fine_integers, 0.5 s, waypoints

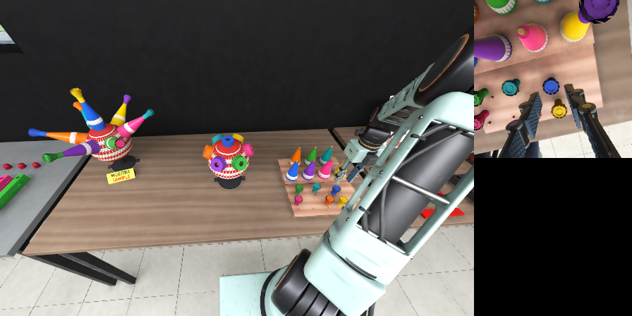R 405 -335 102, 1 0 -100, 1 -100 0, 40. Base. Camera 1 129 661, 70 -5 -71, -7 -100 0
40513,-33543,10247,31380,127,104,4029,0,0,0

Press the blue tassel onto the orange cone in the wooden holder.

39975,-33001,7866,31380,-10,103,4029,-1,9,0
